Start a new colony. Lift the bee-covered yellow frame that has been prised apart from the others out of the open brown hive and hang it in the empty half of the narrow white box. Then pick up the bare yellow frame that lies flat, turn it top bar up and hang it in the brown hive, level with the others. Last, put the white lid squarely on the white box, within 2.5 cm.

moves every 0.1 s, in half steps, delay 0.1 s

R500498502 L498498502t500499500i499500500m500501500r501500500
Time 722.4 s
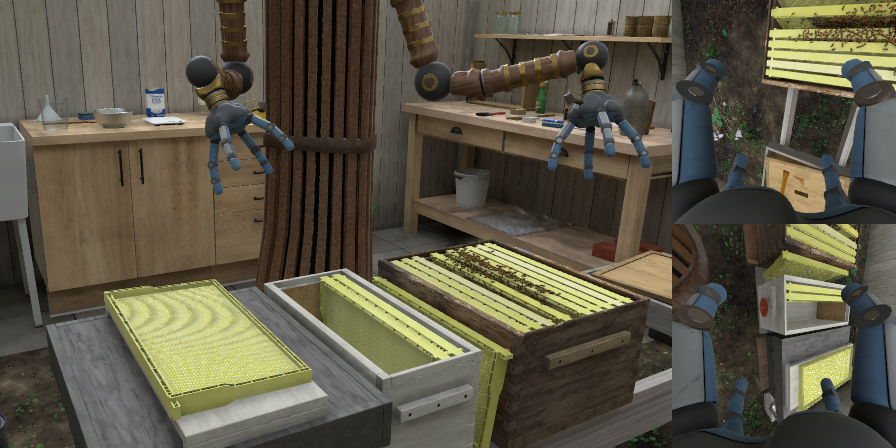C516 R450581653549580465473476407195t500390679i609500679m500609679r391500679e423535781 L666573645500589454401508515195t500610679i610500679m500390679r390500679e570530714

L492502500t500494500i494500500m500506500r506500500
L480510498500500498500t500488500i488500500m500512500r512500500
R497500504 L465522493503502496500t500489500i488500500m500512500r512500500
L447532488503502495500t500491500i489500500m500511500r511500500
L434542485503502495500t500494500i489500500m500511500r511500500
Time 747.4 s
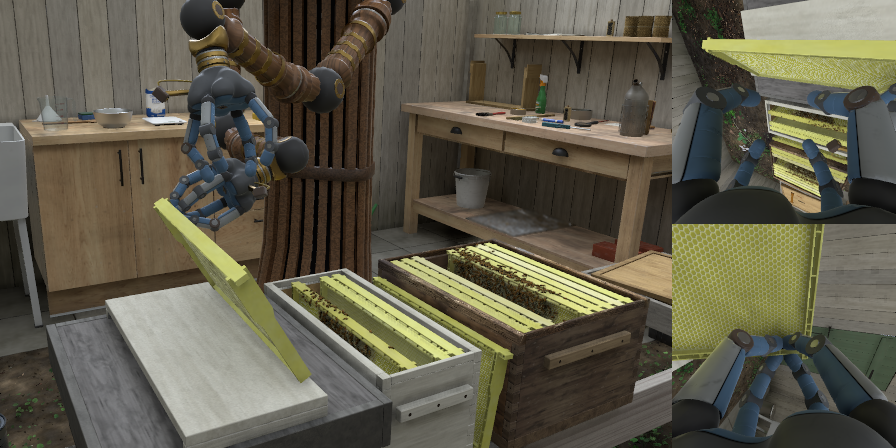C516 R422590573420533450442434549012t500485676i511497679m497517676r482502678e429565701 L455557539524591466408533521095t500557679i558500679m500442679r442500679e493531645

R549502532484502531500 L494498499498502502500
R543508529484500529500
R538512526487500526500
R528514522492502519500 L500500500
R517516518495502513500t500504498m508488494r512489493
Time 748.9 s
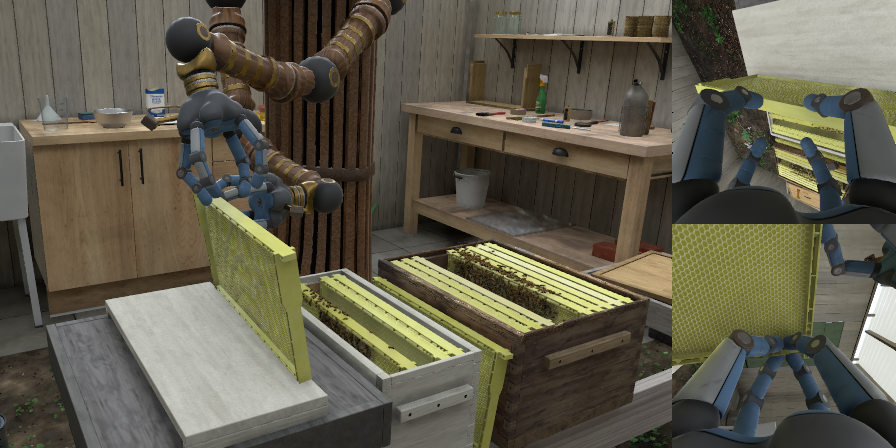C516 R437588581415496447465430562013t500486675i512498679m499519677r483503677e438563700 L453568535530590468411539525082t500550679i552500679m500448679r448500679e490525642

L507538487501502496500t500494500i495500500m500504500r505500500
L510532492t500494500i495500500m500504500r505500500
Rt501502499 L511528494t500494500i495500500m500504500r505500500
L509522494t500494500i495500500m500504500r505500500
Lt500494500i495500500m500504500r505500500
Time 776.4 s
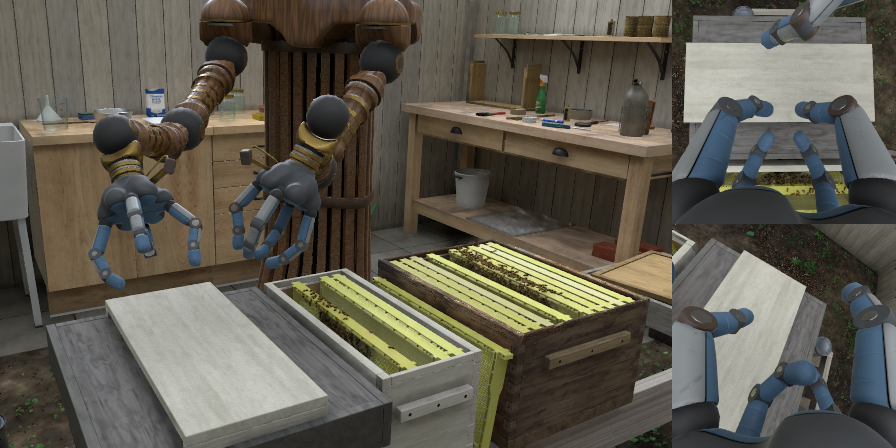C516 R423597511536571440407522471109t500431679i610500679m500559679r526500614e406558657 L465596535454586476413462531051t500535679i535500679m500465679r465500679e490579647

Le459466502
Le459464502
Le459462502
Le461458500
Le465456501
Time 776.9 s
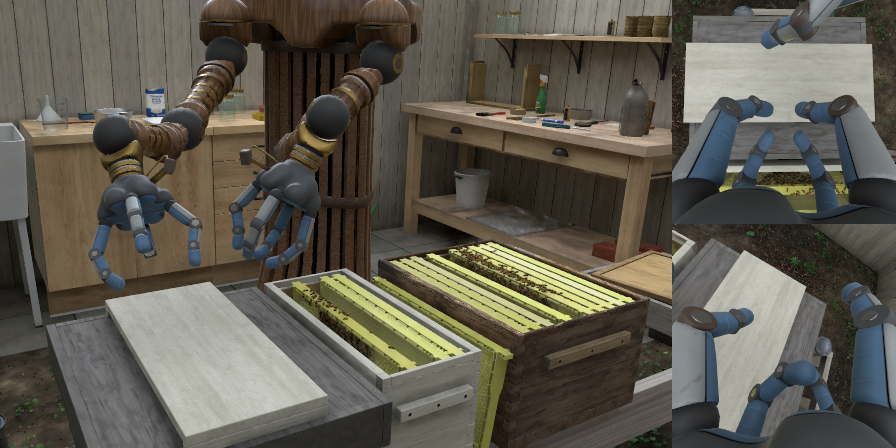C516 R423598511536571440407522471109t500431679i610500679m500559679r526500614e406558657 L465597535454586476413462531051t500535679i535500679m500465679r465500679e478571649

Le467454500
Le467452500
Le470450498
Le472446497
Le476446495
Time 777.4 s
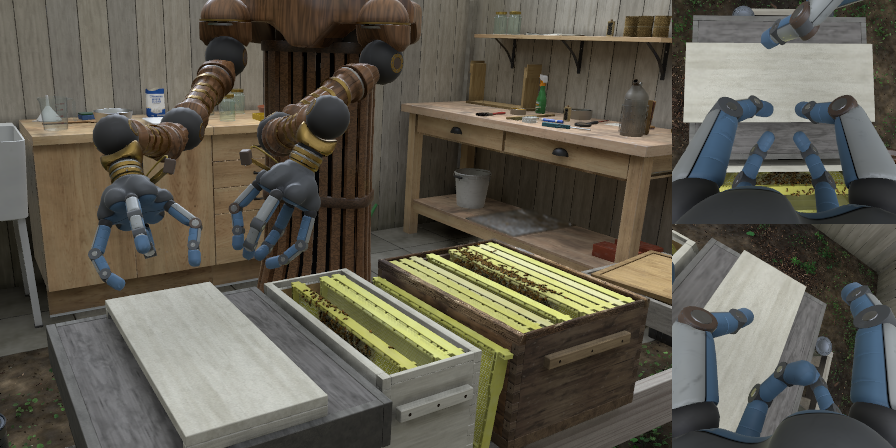C516 R423598511536571440407522471109t500431679i610500679m500559679r526500614e406558657 L465597535454586476413462531051t500535679i535500679m500465679r465500679e467559650

Le478444496
Le487458495
hold
hold
hold
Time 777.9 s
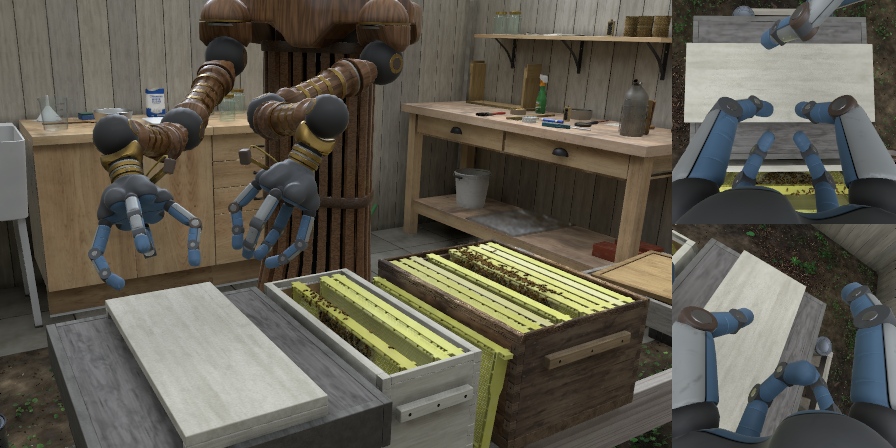C516 R423597511536571440407522471109t500431679i610500679m500559679r526500614e406558657 L464596535455586476413463531051t500535679i535500679m500465679r465500679e461547650

L502500502
R501506504e497490493 L502506502e507508493
R501518504e497502493 L502518502e507520493
R499532506e499518494 L502532502e507534493
R501540504e501524494 L500544502e507542495
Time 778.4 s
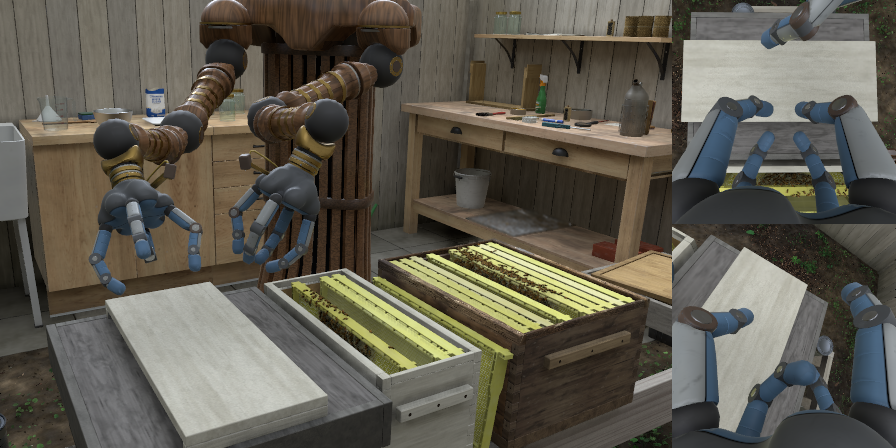C516 R423601511536571440407522471109t500431679i610500679m500559679r526500614e406560657 L465600535455586476412463531051t500535679i535500679m500465679r465500679e461550650

R501548504e501526494 L500548502e507546495
R501542504e501524494 L500542502e507542495
R501536504e501522494 L502536502e507538493
R501534504e501522494 L502536502e507538493
R501534504e501522494 L502534502e507538493
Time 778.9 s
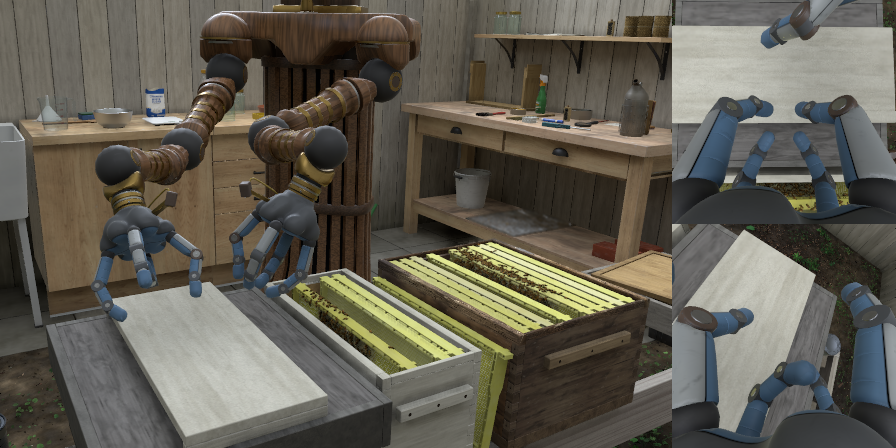C516 R423613511536571440407522471109t500431679i610500679m500559679r526500614e406571658 L465612535455586476412463531051t500535679i535500679m500465679r465500679e462561651

R501534504e501522494 L500534502e507538493
R501532504e501522494 L500532502e505538493
R501536504e501524494 L502538502e505540493
R501538504e501524494 L502540502e507542493
R501536504e501524494 L500538500e507540493
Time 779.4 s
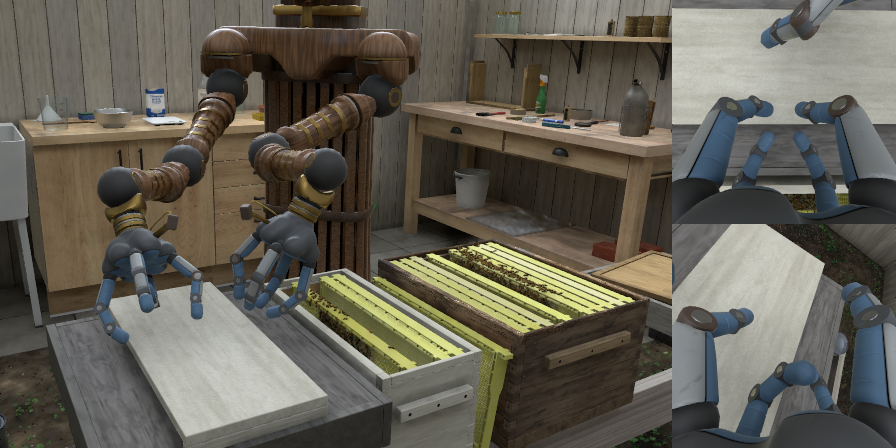C516 R423624511536571440407522471109t500431679i610500679m500559679r526500614e406581658 L465623535455586476412463531051t500535679i535500679m500465679r465500679e462572651

R499536504e501524494 L500536500e505540495
R499534504e499526494 L502534502e505540495
R501528504e499526494 L502526502e503536495
R501514504e499512494 L500514502e505522495
hold
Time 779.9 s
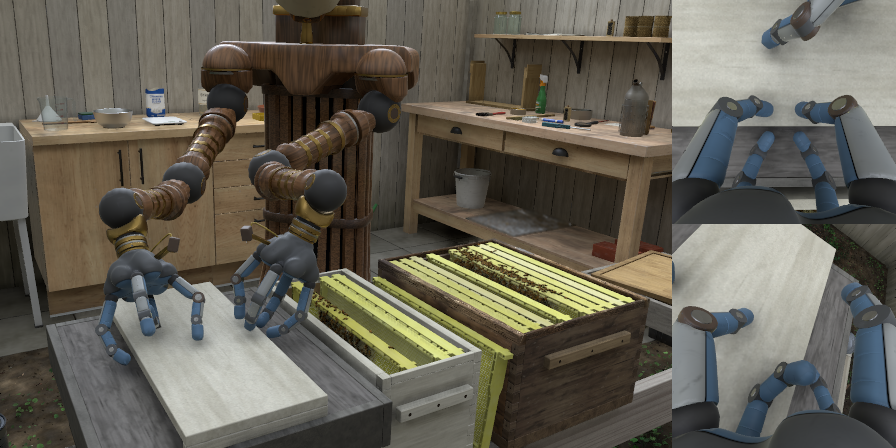C516 R423634511536571440407522471109t500431679i610500679m500559679r526500614e406593657 L465632535455586476412463531051t500535679i535500679m500465679r465500679e461582650

hold
hold
L502502502
hold
R503498505 L500500502t500504500i505500500m500495500r495500500
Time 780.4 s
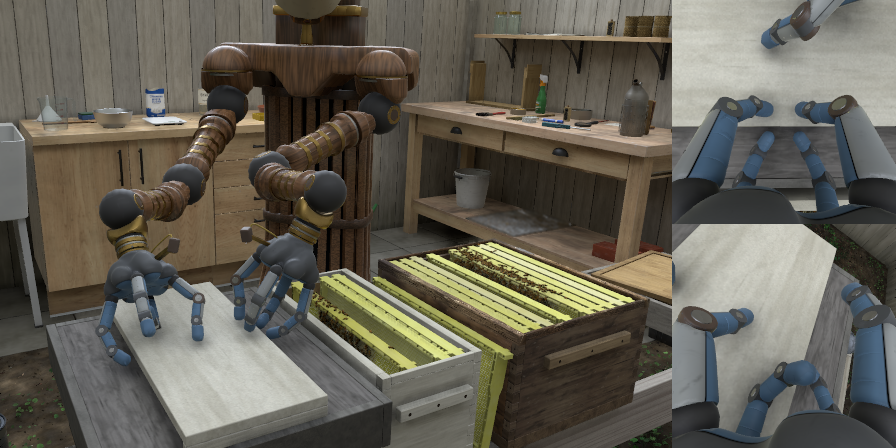C516 R423633511536571440407522471109t500431679i610500679m500559679r526500614e406594657 L465633535455586476412463531051t500535679i535500679m500465679r465500679e461583650

R508498510 L494500499498500500500
R512500513 L488500498t500504500
R514500511500498500500 L488500498498500500500
R516500509 L492500498
R518498510 L494500499
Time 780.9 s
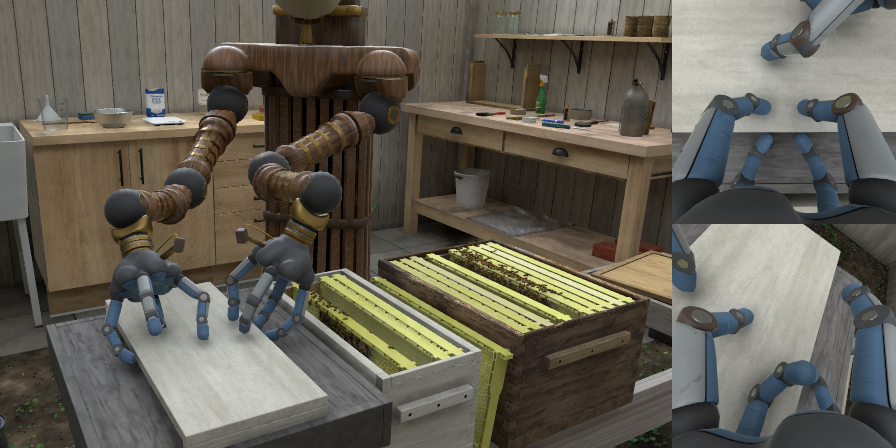C516 R426634512537571440407522470110t500431679i610500679m500561679r526500614e406596658 L462633534455586475412464531060t500540679i539500679m500460679r461500679e461583651

R523498509m500497500 L495498497
R525500509m499491499 L495496497
R525500509m498483498 L492498498r501501500
R526502511m496481498 L490500498m502502500r502502500
R528500512m494481498 L487500495m503503500r502503500
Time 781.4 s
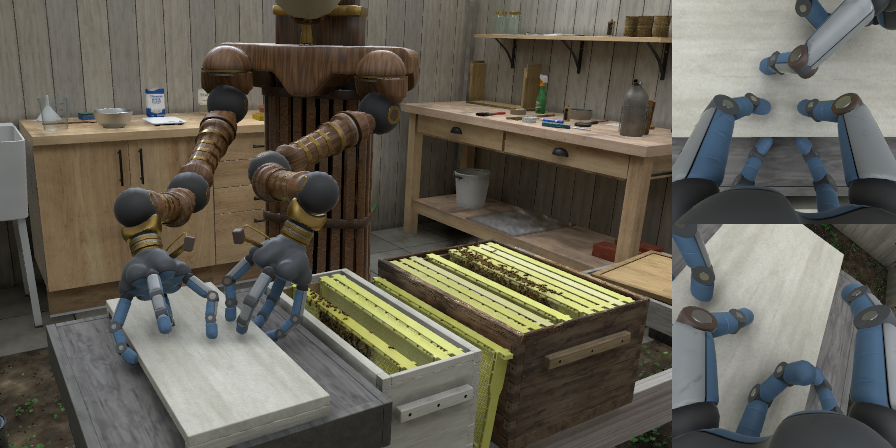C516 R429633514536571440407521470122t500431679i610500679m503572680r526500614e408600660 L462633533456586475412464531062t500540679i540500679m497458679r458497679e461583650

R531500510 L485500495m504504500r503504500
R529502510 Lm506505499r505505500
L486502497m507506499r506507499
Lm508507499
Lm509507498r507508499
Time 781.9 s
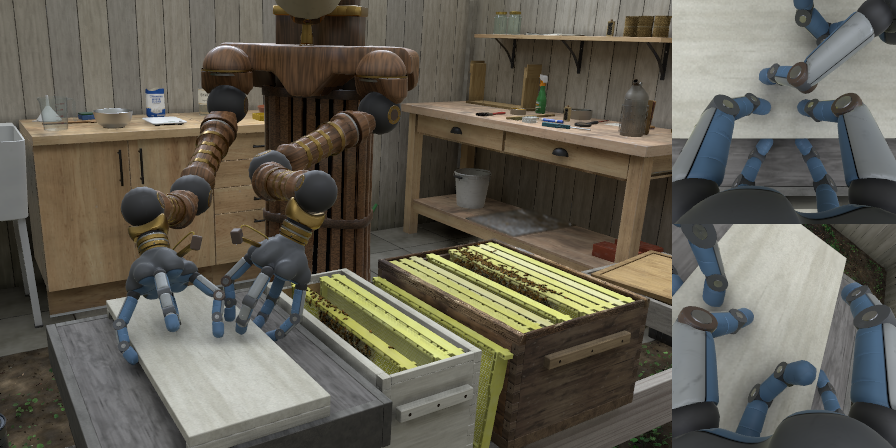C516 R432633514535571439407521470132t500431679i610500679m503582679r526500614e409602660 L461633533457587475412465531063t500540679i540500679m496457680r457496679e462583650

Lm509508498r508509499
R519496506m493470498 L486496499m510508498
R517484505 L486484499m510509498r508510498
R517472507503500496500 L488468500r509510498
R518458510 L489454502m511511497r510511497
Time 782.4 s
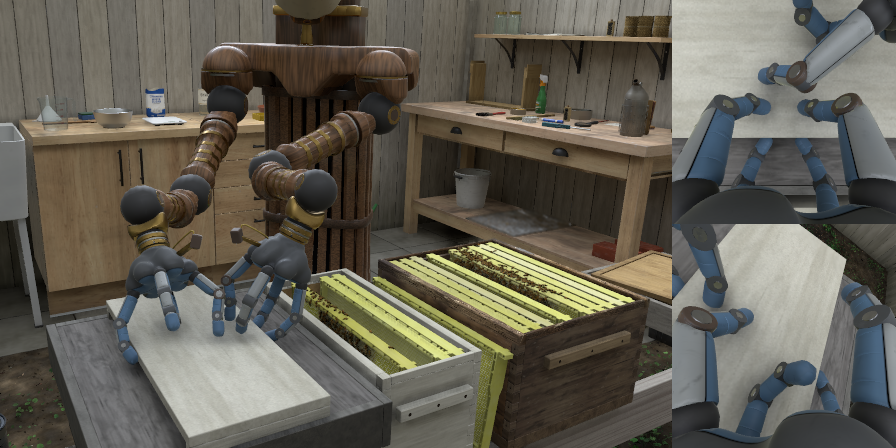C516 R432632514536571440407521470133t500431679i610500679m501583680r526500614e409601660 L461632533457587476412465531063t500540679i540500679m497457680r457496680e462582650

R527446516 L496448507r510512496
R542448525 L511450516m512512496r511512496
R558460536 L529462528m512512495r511513496
R575476545 L546478538m512512495e495504507
R584488551 L555490543m511512495r510513497e496510507
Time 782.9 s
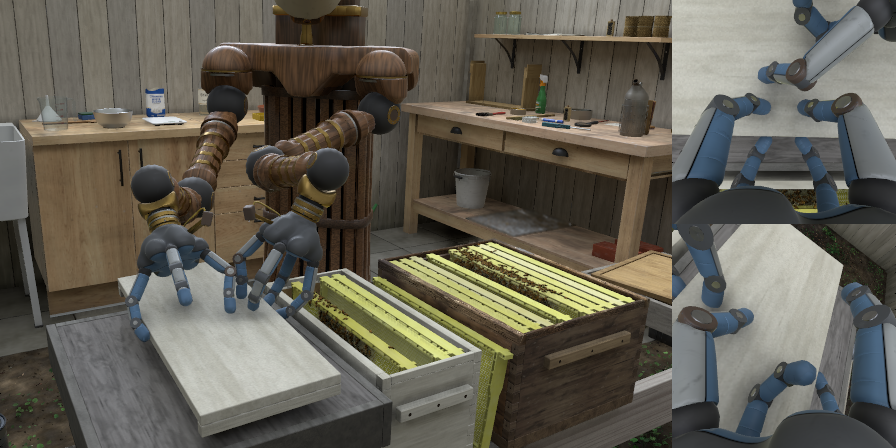C516 R438622519536571440407522470135t500431679i610500679m499585680r526500614e411603661 L468622538456587475412464531062t500540679i540500679m499458680r459498679e460580650

R587492554 L557494544m511512495
R589490554 L557496544r509513497
R587492556 L557496544m510512495e498498502
R589492556 L556496546e490470500
R587492556 L556494546r509512497e491454494
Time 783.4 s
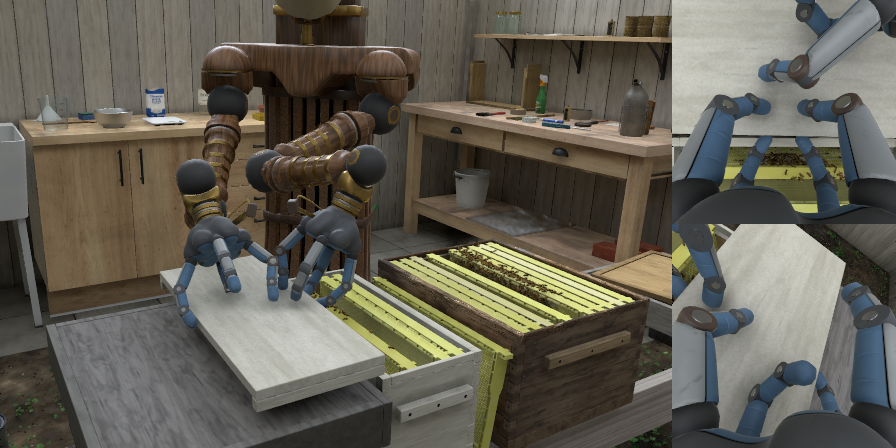C516 R457622532536571440407522471135t500431679i610500679m499586680r526500614e418615667 L488623550456586475412464531060t500540679i540500679m501460679r460500679e459582652

R589490554 L556494546e494446491
R589492556 L557494544m509511496e496442489
R589490556 L557494544e503442484
R587492556 L557494544e505440485
R587492556 L557494544e512432480
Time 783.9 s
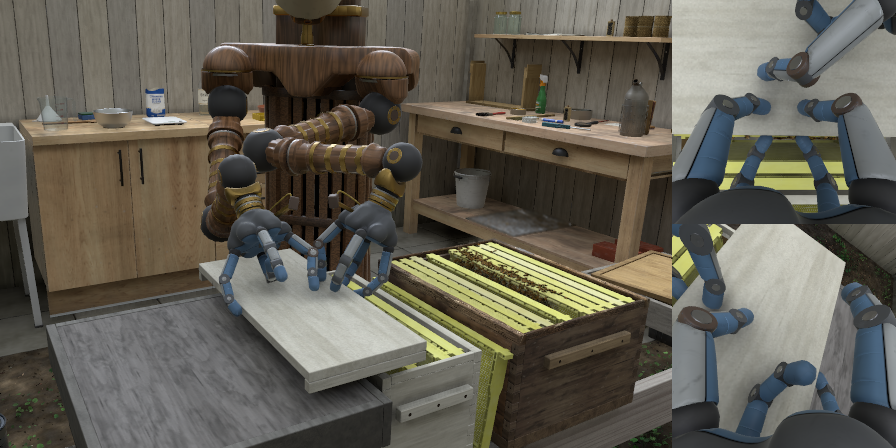C516 R477621545536571440407522471136t500431679i610500679m499586680r526500614e425623673 L507623563456586475412464531059t500540679i540500679m501461678r460501679e458569649

R586492558 L557494544e516432479
R588490558e521506506 L556496546r509510498e523432476
R588490558e532508514 L557494544m509510497e529428475
R584492557e540512516 L555494541e536428474
R581492555 L551494539e537426477
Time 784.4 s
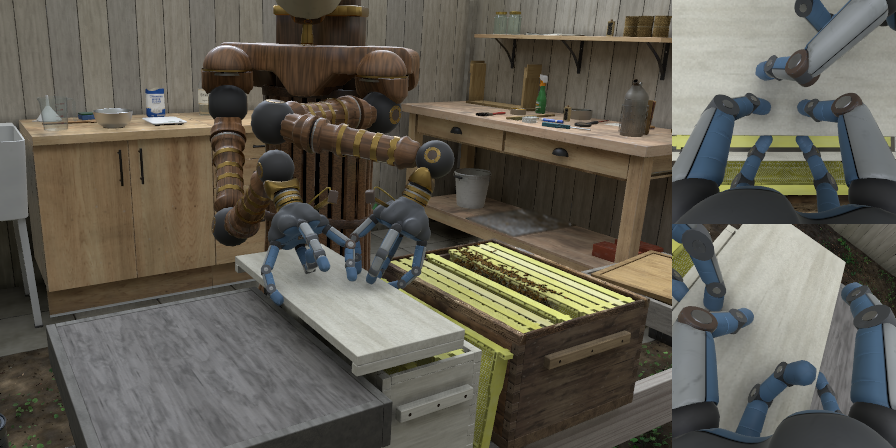C516 R496621558536571440407522471136t500431679i610500679m499587679r526500614e432628678 L526623576456586475412464531059t500540679i540500679m500461679r460501679e464550643

R570492546 L540494534m508509496e536440481
R554492537 L524492523r509510497e525470487
R539494528 L510494512e509494494
hold
Lr509509497
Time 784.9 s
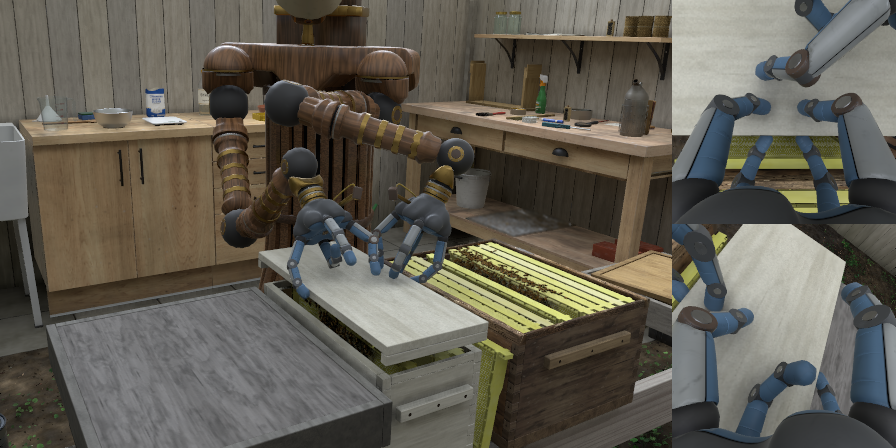C516 R507621565536571440407522471136t500431679i610500679m499587679r526500614e437630681 L537624584456586475412464531059t500540679i540500679m500461679r460501679e473539638

hold
Lr509509496
R516496511498498498500 L488498498496500501500
R515504515497498495500 L487506502492500498500m508509496
R515514517495500493500 L485514503490500498500
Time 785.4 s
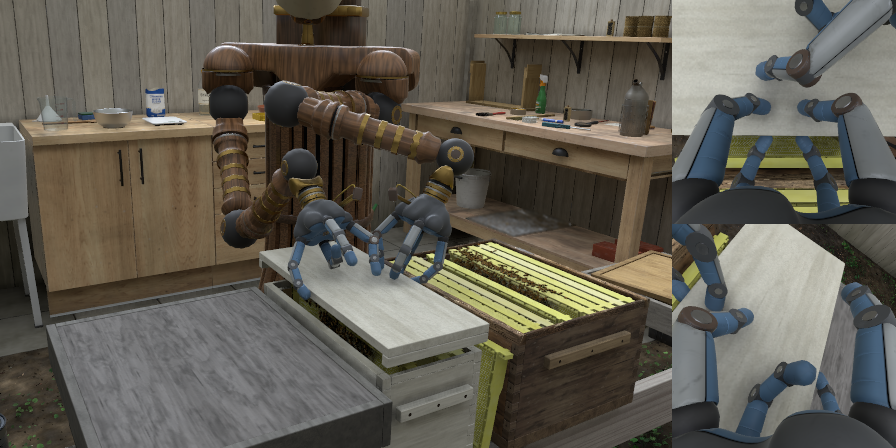C516 R507622565537571440407522470136t500431679i610500679m499586679r526500614e437630681 L537624584457587475412465531060t500540679i540500679m500460679r461501678e472539638

R513520515495500495500 L485516501492500498500
R516522513 L486520497
R516520511 L487522495496500501500r509508497
R516516509 L489518494
R520506504 L490508490
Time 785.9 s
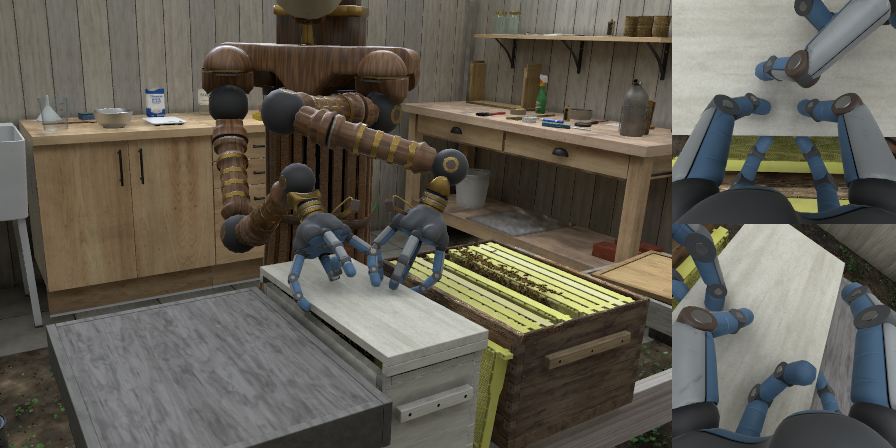C516 R507629566538568438408524469136t500431679i610500679m499586679r526500614e436636686 L537631585459587472411468532060t500540679i540500679m500460679r460500678e470544639

R520500500 L491500484r509508498
R520498500 L493498484
R520500502502500498500 L493500486499500504500
R519500506504500501500 L490504490501500504500e512502492
R516504509504498501500 L487508491499500504500e507500495
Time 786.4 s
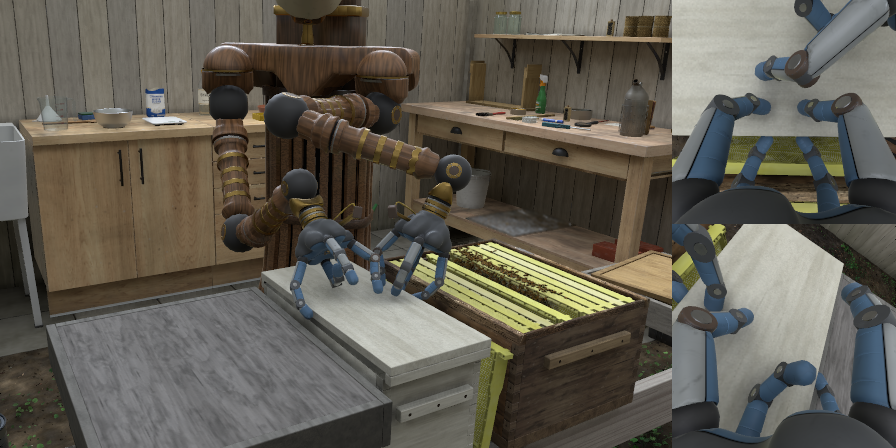C516 R508632564538569439408524470136t500431679i610500679m498586679r526500614e437635686 L538634583459587474411467531060t500540679i540500679m499460679r459500679e472546637

R514506511504498501500 L487508493499500504500
R514506513 L485504495r510508497
R514502513 L484504497m510509497r510508497
R514502513 L484506499
hold
